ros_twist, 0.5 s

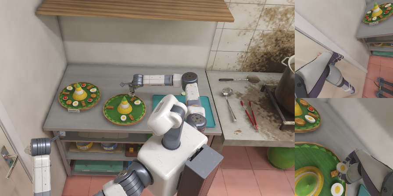R 664 -349 79, 0 1 -100, 88 -48 0, 18, tips 15 23 124, 15 67 125, 7 44 66, -10 41 59, -21 41 54. L 492 386 245, 0 0 -100, -100 0 0, 96, tips 15 12 123, 21 -106 124, 4 -106 125, -13 -107 122, -28 -104 102. Base. Camera -299 550 1268, 49 -54 -68, -72 -70 4

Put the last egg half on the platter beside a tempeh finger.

right_twist: {linear: {x: 0.055, y: 0.101, z: -0.002}, angular: {x: 0.01, y: 0.00, z: -0.69}}
right_gripper: {position: 0.003}
right_thumb: {thumb_x: 0.000, thumb_y: 0.000, thumb_z: 0.000}
right_index: {index_x: 0.000, index_y: 0.000, index_z: 0.000}
right_middle: {middle_x: 0.000, middle_y: 0.000, middle_z: 0.000}
right_ring: {ring_x: 0.000, ring_y: 0.000, ring_z: 0.000}
right_little: {little_x: 0.000, little_y: 0.000, little_z: 0.000}
left_twist: {linear: {x: 0.000, y: 0.000, z: 0.000}, angular: {x: 0.00, y: 0.00, z: 0.00}}
left_gripper: {position: 0.096}
left_thumb: {thumb_x: 0.000, thumb_y: 0.000, thumb_z: 0.000}
left_index: {index_x: 0.000, index_y: 0.000, index_z: 0.000}
left_middle: {middle_x: 0.000, middle_y: 0.000, middle_z: 0.000}
left_ring: {ring_x: 0.000, ring_y: 0.000, ring_z: 0.000}
left_little: {little_x: 0.000, little_y: 0.000, little_z: 0.000}
cmd_vel: {linear: {x: 0.000, y: 0.000}, angular: {z: 0.000}}
